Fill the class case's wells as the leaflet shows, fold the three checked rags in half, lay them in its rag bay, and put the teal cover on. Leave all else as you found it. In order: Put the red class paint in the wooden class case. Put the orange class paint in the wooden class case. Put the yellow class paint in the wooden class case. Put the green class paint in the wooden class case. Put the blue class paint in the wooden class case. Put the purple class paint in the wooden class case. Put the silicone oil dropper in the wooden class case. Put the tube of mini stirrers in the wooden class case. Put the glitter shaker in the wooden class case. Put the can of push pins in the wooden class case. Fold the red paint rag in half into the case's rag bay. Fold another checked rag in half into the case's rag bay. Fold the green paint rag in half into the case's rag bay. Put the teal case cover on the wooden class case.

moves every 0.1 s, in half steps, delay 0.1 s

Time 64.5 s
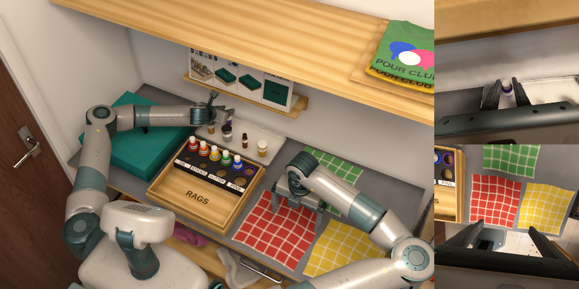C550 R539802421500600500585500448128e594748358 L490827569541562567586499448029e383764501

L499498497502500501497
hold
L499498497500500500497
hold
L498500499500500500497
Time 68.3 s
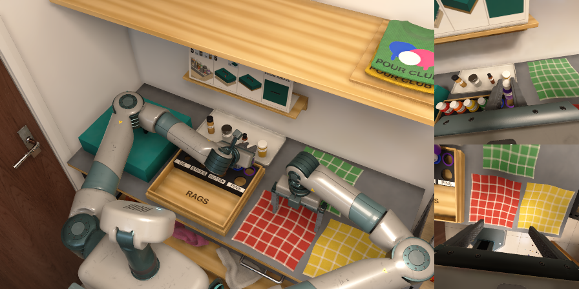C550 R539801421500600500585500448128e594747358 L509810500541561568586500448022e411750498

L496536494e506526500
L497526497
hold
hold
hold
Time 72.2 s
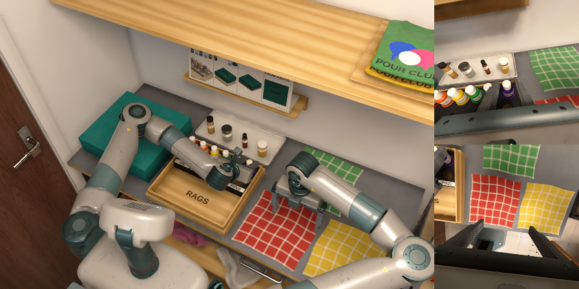C550 R539802421500600500585500448128e594747358 L509825499541561568586500448041e413761498

L493460491
L490450492497500501500
L488448504495500502500e482460502
L482456523491500505500e465460506
L480474544488500508500e457470506
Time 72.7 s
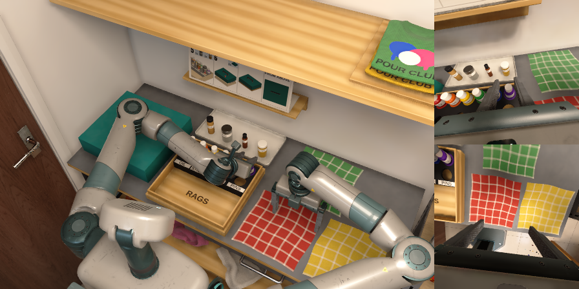C550 R539801421500600500585500448128e594747358 L506815500540564565585500448041e409754499

L478490560484500509497e448478507
L477502573480502512497
L476502581478502511500
L478502577480500512500
L479504569481500510500
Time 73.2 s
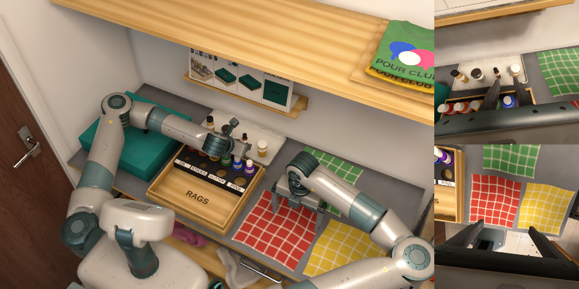C550 R539802421500600500585500448128e594747358 L502816515534575556585500448038e398750500

L486508563486500509500
L492512559488500508500
L503526553491500505500e511508500
L512538546
L516546536
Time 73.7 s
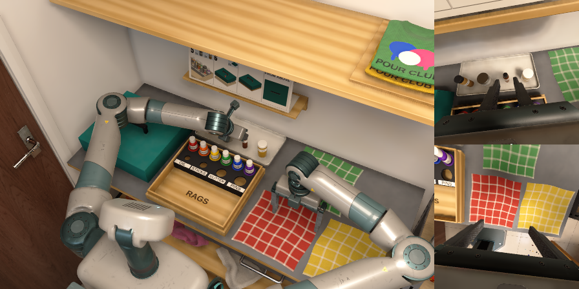C550 R539802421500600500585500448128e594747358 L502821529530582548585500448038e397751500

L518546531
L516540526
L513536522
L509526516
L506520511
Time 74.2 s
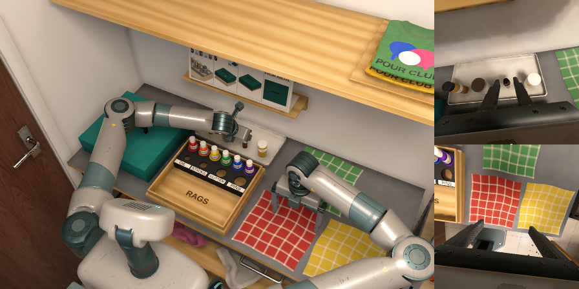C550 R539802421500600500585500448128e594747358 L505830535530582548585500448038e401757500

L502510505
hold
hold
hold
L498498499500500500497
hold
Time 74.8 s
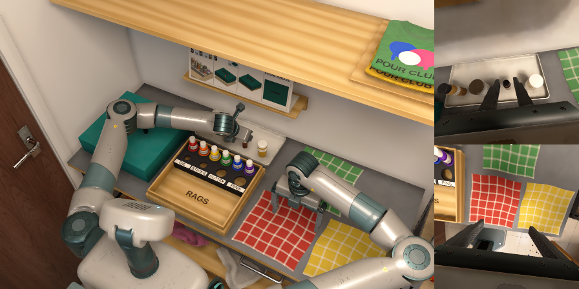C550 R539802421500600500585500448128e594747358 L506831535530582549585500448036e402758500

L498498499500500500497
hold
L499498497500500500497
hold
L499498497500500500497
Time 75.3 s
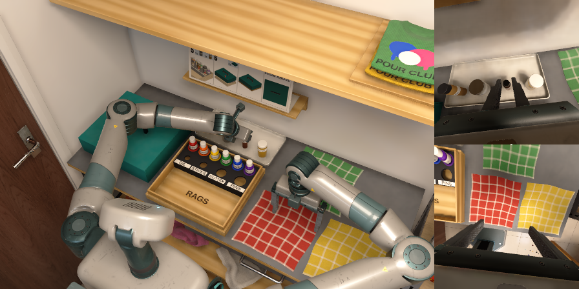C550 R539802421500600500585500448128e594747358 L506831535530582549585500448029e402758500

hold
L498498499500500500497
hold
L498498499500500500497
hold
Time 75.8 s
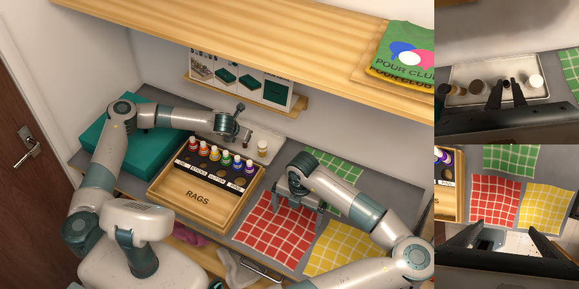C550 R539802421500600500585500448128e594747358 L506831535530582549585500448021e402758500

L498498499500500500497
hold
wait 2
L497488497
L495476496
L488456491
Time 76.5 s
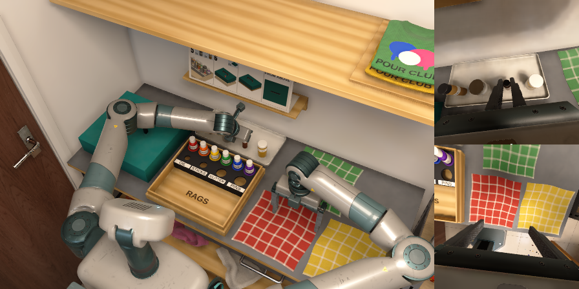C550 R539802421500600500585500448128e594747358 L505830535530582548585500448020e402758500

L480442486e483464500
L470428477
L464422473
L457420472
L455422471
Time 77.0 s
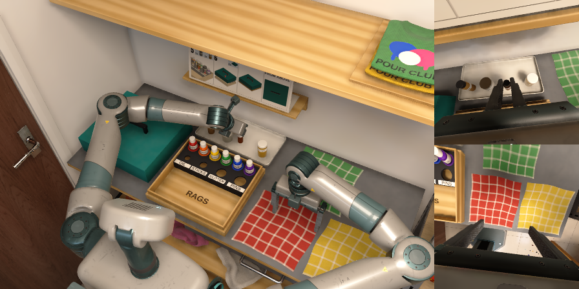C550 R539801421500600500585500448128e594747358 L499815531530582549585500448020e395749500

L446430472
L438442473e444466495
L427460477e433476495
L418478480e425486494
L410492482
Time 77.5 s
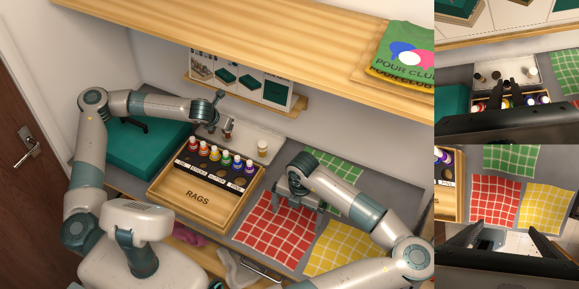C550 R539801421500600500585500448128e594747358 L485804526530582549585500448020e380742499

L406496482
L406498482
L407498480
L409500481
L410500482
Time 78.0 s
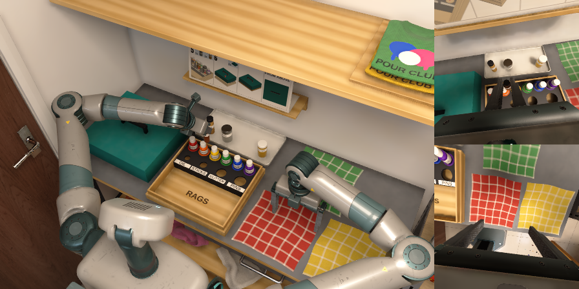C550 R539801421500600500585500448128e594747358 L463804521530582549585500448020e360744496

L419500483e422506475
L429504485e434506476
L442516488
L452532490
L470548490
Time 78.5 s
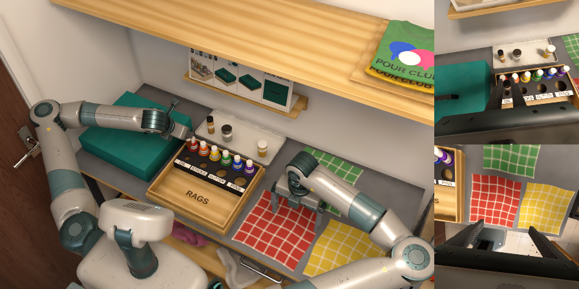C550 R538801421500600500585500448128e594747358 L449807519530582549585500448020e345747490

L485556494
L496556494
L499548497
L499536497
L499524497
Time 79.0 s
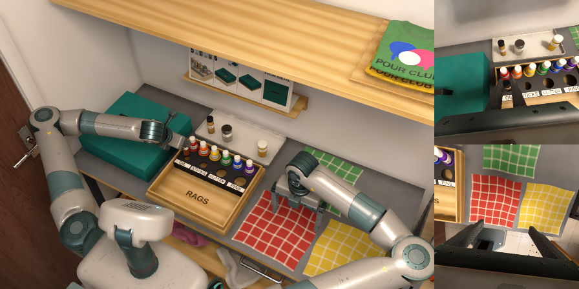C550 R539802421500600500585500448128e594747358 L448818518530582548585500448020e343753491

L499512497
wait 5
L501498498
hold
hold
L501500496
L501504496
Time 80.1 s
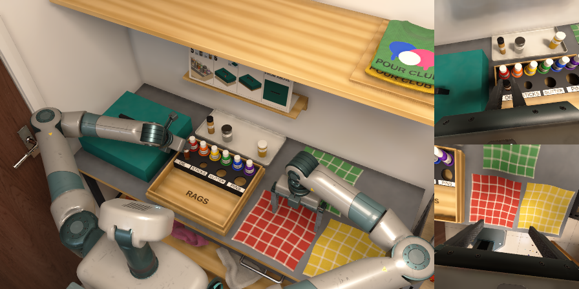C550 R538801421500600500585500448128e594747358 L448820518530582548585500448020e344754491

L501510496e507498503
L499512497
L499510497
L499512497
L499512497
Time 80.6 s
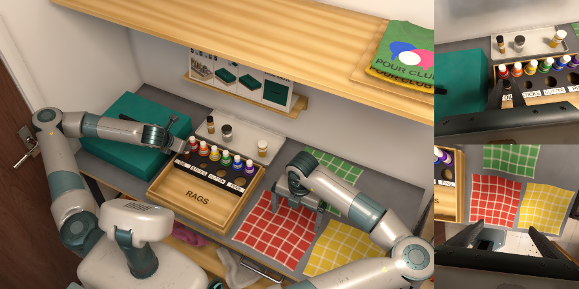C550 R539802421500600500585500448128e594747358 L448822518530582548585500448020e344754491

L500512500
L500512500
L501510498
L499510497
L499510497
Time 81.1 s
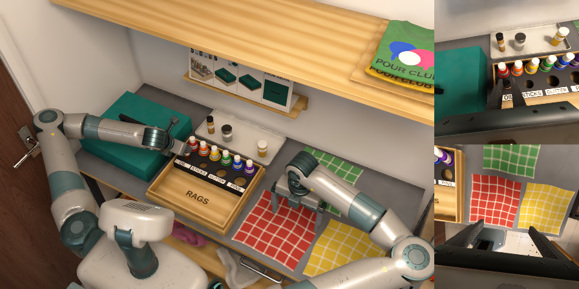C550 R538801421500600500585500448128e594747358 L448825518530582548585500448020e344756491

L499512497
L499512497
L501512498
L501512498
L501512498
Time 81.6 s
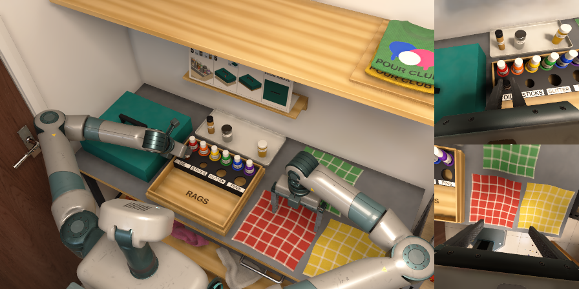C550 R538801421500600500585500448128e594747358 L448829518530582548585500448020e345757492

L499498497500500500497
hold
L499492497500500500497
hold
hold
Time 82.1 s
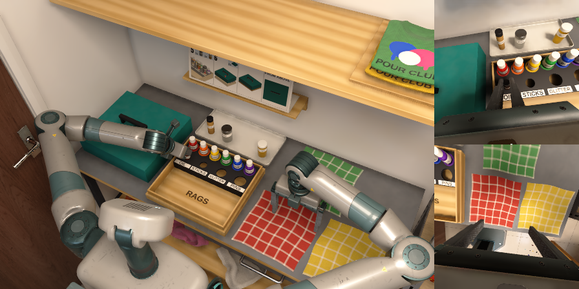C550 R538801421500600500585500448128e594747358 L448829518530582548585500448016e345757492

hold
L501496498500500500519
hold
L501498498
hold
hold
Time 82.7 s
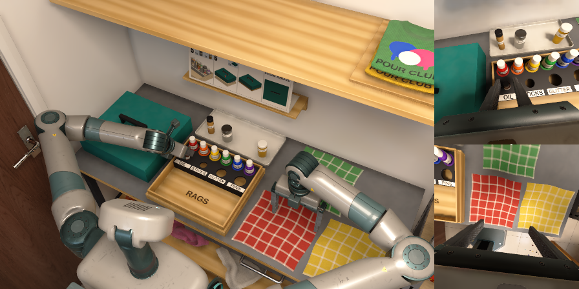C550 R539801421500600500585500448128e594747358 L448829518530582548585500448035e345757492

hold
L499496497
L497488497
L496478494
L495460491
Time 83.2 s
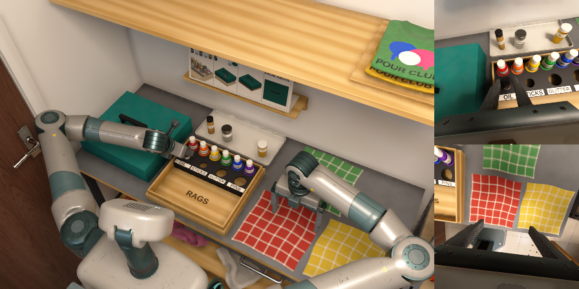C550 R538802421500600500585500448128e594747358 L448827518530582548585500448035e344757491

L496448490
L500442496
L504448506500500500503
L516462526
L523480544501500498503e527486508
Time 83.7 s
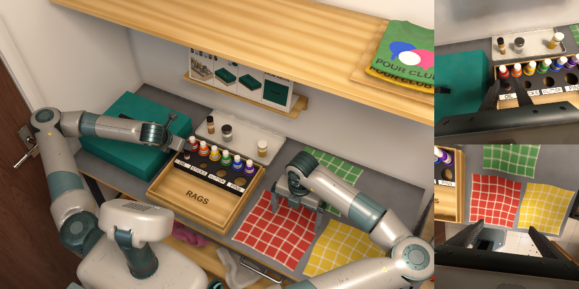C550 R538801421500600500585500448128e594747358 L448817519530582548585500448038e344752491

L534490561
L543494571503500499503
L545496576
L547498577
L543498575e551500518
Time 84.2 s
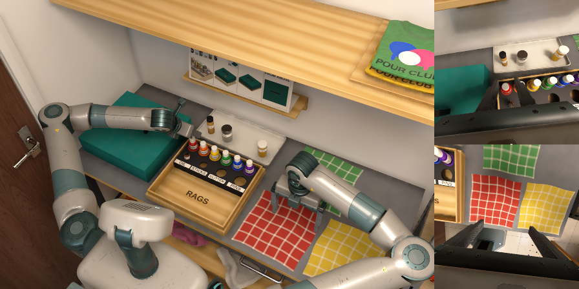C550 R539802421500600500585500448128e594747358 L457816534530582549585500448044e353751494

L541498570500500500504e552496516
L539502565e548500515
L536508562e546508514
L532522554503500499500e542516513
L528534548e541522512
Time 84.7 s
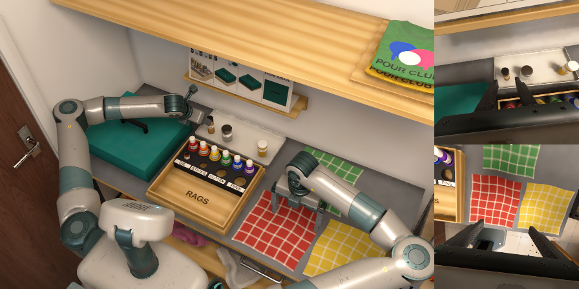C550 R539801421500600500585500448128e594747358 L466818549530582548585500448048e363752498

L523542539e537526510
L520540532e536524508
L516538526e529522507
L513534520
L511524515
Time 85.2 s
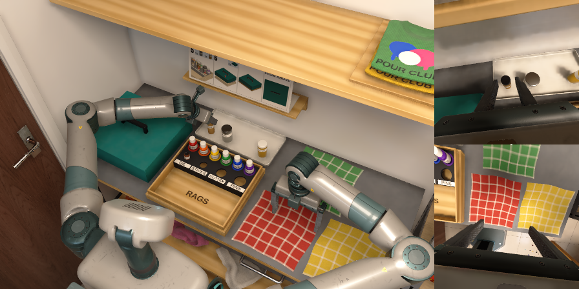C550 R539801421500600500585500448128e594746358 L471827557530582549585500448048e370756499

L504520510
L502510505
hold
hold
hold
L499498497500500500497
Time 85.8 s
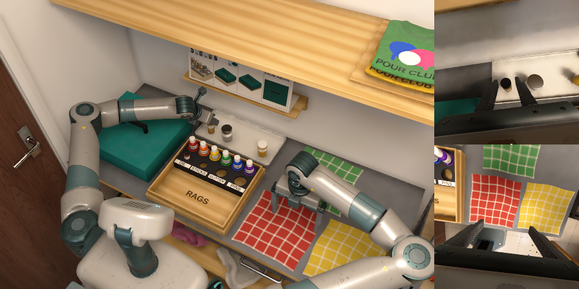C550 R539801421500600500585500448128e594746358 L472830558530582549585500448048e371758500

hold
L501498498500500500497
hold
L499496497500500500497
hold
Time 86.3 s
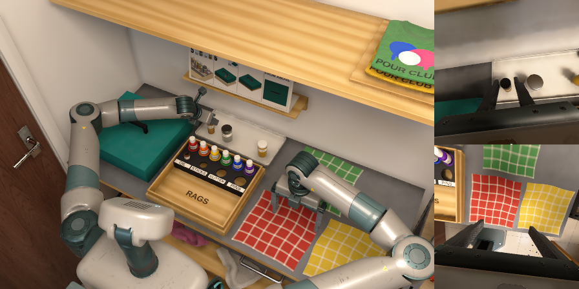C550 R539802421500600500585500448128e594746358 L472830558530582549585500448039e371758500

L499496497500500500497
hold
L501498498500500500497
hold
L499498497500500500497
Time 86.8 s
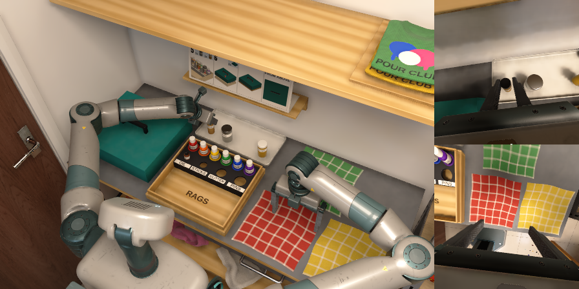C550 R539802421500600500585500448128e594746358 L472830558530582549585500448030e371758500

hold
L499498497500500500497
hold
L498498499500500500497
hold
hold
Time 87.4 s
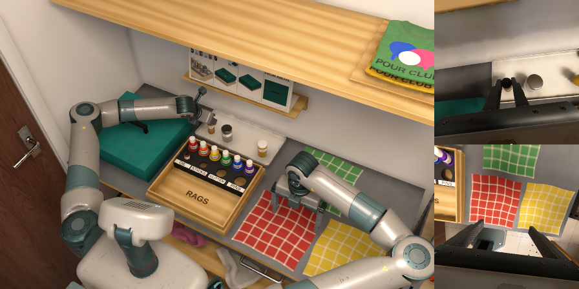C550 R539802421500600500585500448128e594746358 L472830558530582549585500448027e371758500

hold
L499488497
L498478495
L496458488
L492442477
L489428468
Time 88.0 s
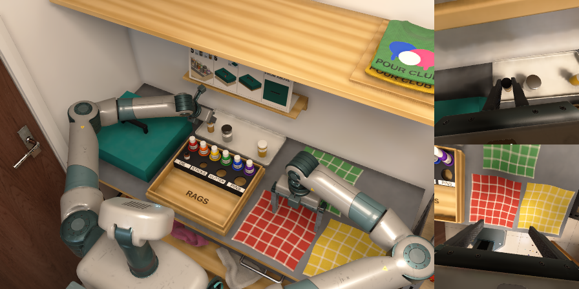C550 R539802421500600500585500448128e594746358 L471823556530582549585500448027e370756499

L486420460
L484418455
L482420452
L485430445
L487442437
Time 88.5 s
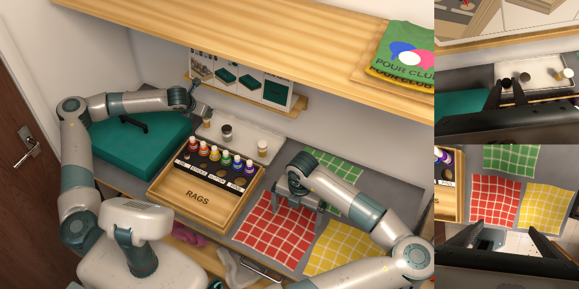C550 R539801421500600500585500448128e594746358 L468807547530582549585500448027e364748497

L489462425500500500500e488476491
L490478416
L491492410
L491496408
L493498409
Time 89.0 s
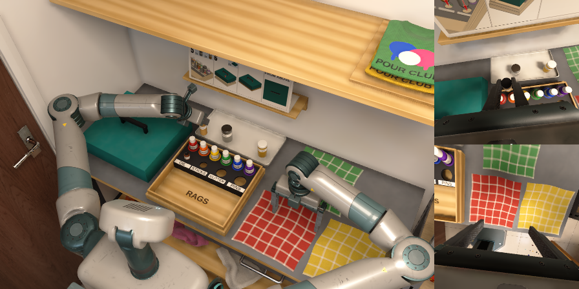C550 R539801421500600500585500448128e594747358 L466802529530581549585500448027e360745496

L494500412
L494502418e506490500
L495506427
L496518440
L495532453
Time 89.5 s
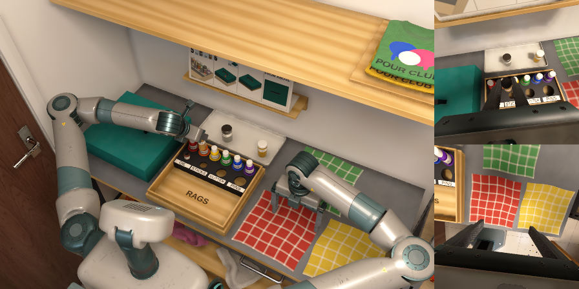C550 R539801421500600500585500448128e594747358 L465803512530581549585500448027e361743496

L495548470
L496556483
L498554495
L499548497
L499536497
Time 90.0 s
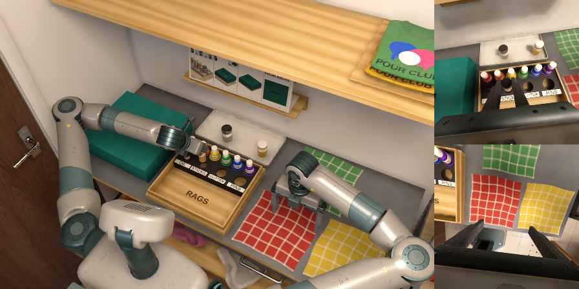C550 R539802421500600500585500448128e594747358 L464815509530582549585500448027e362750497

L499526497
hold
L499504497
hold
hold
L498500499
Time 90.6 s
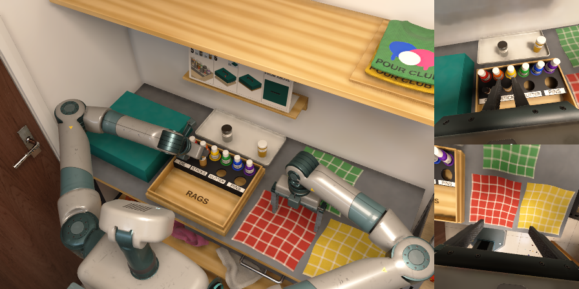C550 R539801421500600500585500448128e594747358 L464819508530582549585500448027e362752497

L498504499e502500501
L496508499e504500500
L497510497
L499512497
L499512497
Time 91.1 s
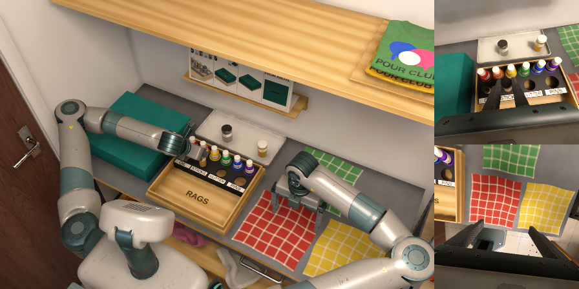C550 R539802421500600500585500448128e594747358 L464821508530582549585500448027e362753497

L499512497
L499512497
L499512497
L499512497
L499512497
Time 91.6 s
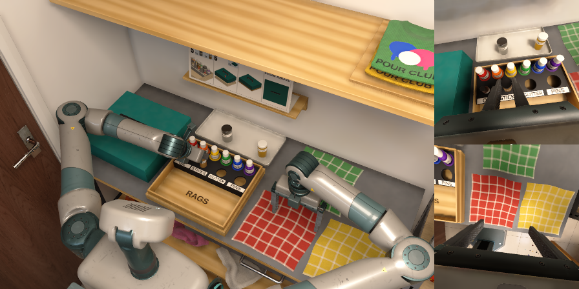C550 R539801421500600500585500448128e594747358 L464824508530582549585500448027e363755498

L499512497
L499512497
L499512497
L498512499
L498512499
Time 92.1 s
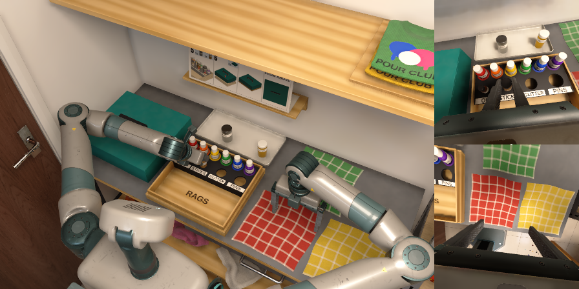C550 R539802421500600500585500448128e594747358 L464827508530582549585500448027e363757498

L499512497
L499512497
L499512497
L499512497
L499498497
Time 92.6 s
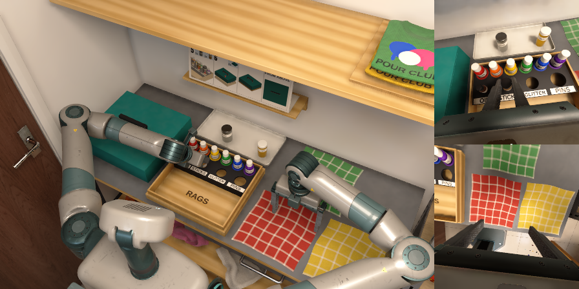C550 R539801421500600500585500448128e594747358 L464829508531581549585500448027e363759498

hold
hold
hold
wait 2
L499498497500500500519
hold
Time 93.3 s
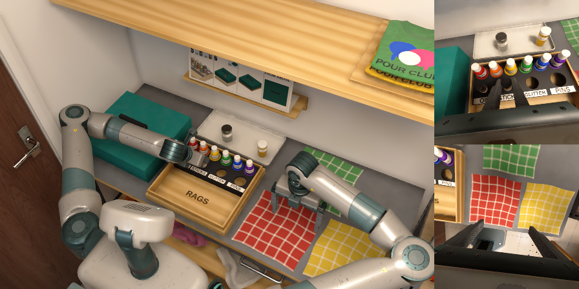C550 R539802421500600500585500448128e594747358 L464829508530582549585500448032e363758498

hold
hold
hold
hold
L497488497
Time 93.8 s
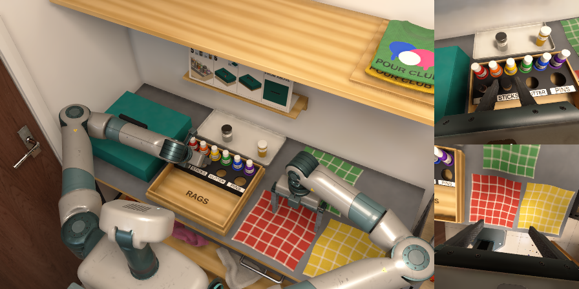C550 R539801421500600500585500448128e594747358 L464829508530582549585500448046e363758498

L496476494
L493458491
L494444489
L504440489
L518446492500500500503
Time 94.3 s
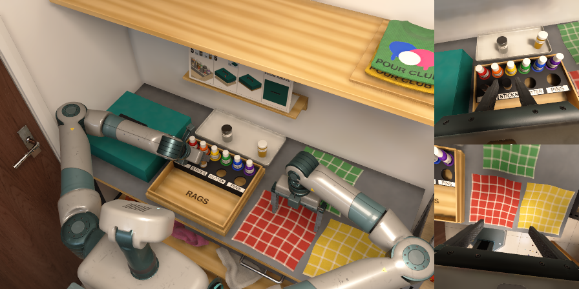C550 R538801421500600500585500448128e594747358 L463821507530582549585500448046e362754497

L539464498e545474507
L556480505e558478510
L574492508e579486512
L586496511500500500503e590496512
L592498511
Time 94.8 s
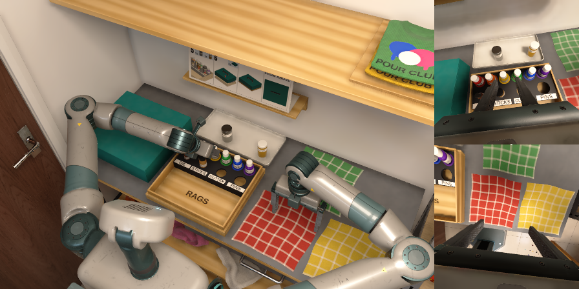C550 R539802421500600500585500448128e594747358 L476816508530582549585500448052e375750499

L596498512
L596498512
L595496514500500500504
L594496514e592500496
L592498513e589500492
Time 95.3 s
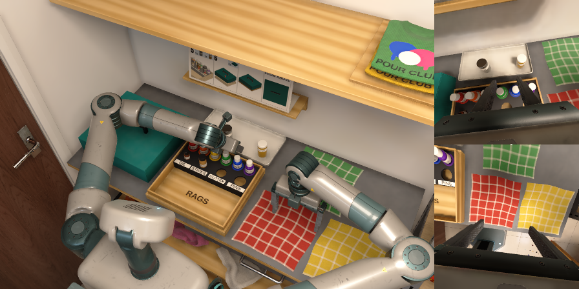C550 R539802421500600500585500448128e594747358 L498816511529582549585500448056e396750500

L584500512e579500491
L575502513e568508491
L565508515
L555520520501500498503
L542538525
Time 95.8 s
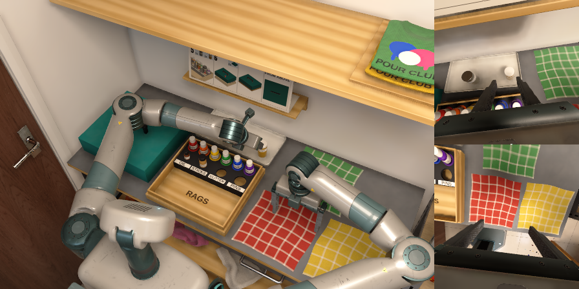C550 R539802421500600500585500448128e594747358 L515818515529582549585500448059e412751498

L531550532
L522552532
L517550528
L514542525e514528497
L511538522e514524497
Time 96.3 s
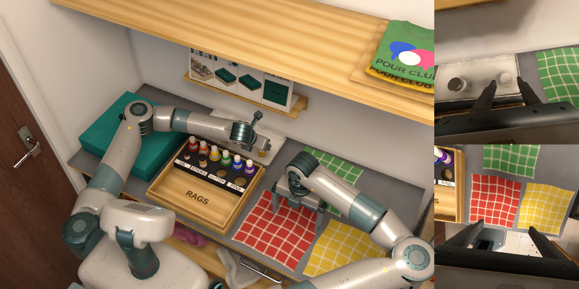C550 R539802421500600500585500448128e594747358 L520829522530582549585500448059e417759497

L509528516
L506520511
L501510507
hold
hold
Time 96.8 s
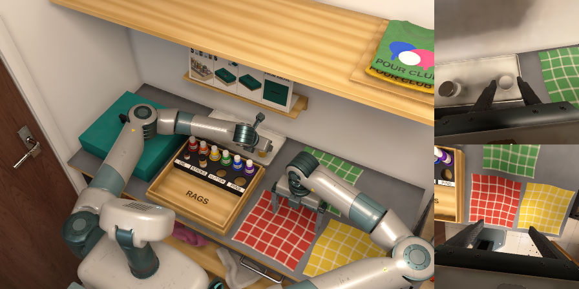C550 R539802421500600500585500448128e594747358 L522834524530582549585500448059e418762497

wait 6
L496498499500500500497
hold
hold
L498498499500500500497
hold
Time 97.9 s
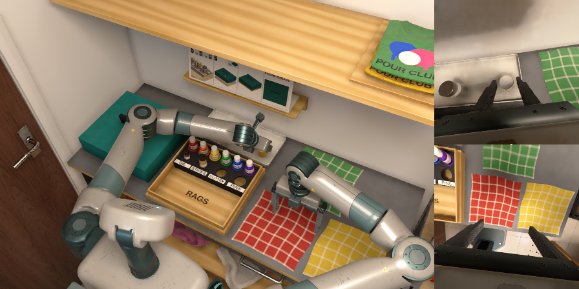C550 R539802421500600500585500448128e594747358 L522834524530582549585500448053e418762497

L498498499500500500497
hold
L498498499500500500497
hold
L498498499500500500497
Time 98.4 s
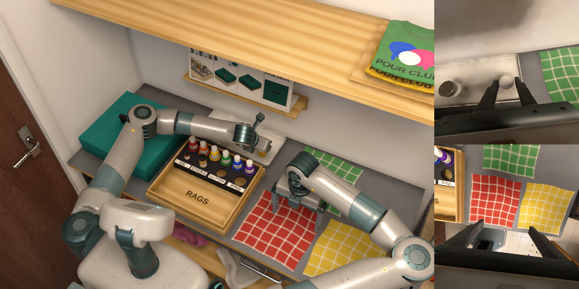C550 R539802421500600500585500448128e594747358 L522834524530582549585500448047e418762497

hold
L498498499501500498497
hold
L496498499500500500497
hold
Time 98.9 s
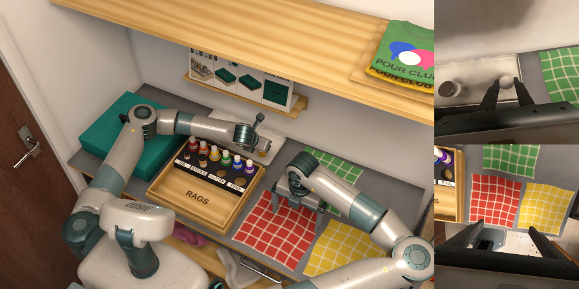C550 R539802421500600500585500448128e594747358 L522834525530582549585500448038e418762497

L498498499500500500497
hold
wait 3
L497488497
L495476496
L491458490
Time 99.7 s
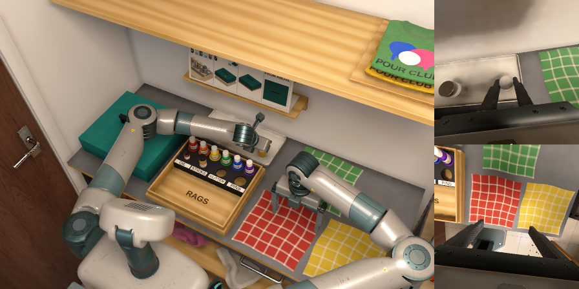C550 R539802421500600500585500448128e594747358 L522833524530582549585500448037e418761497

L484444485
L477430476
L469422470e473452504
L464418466e471448503
L462420466e471448502
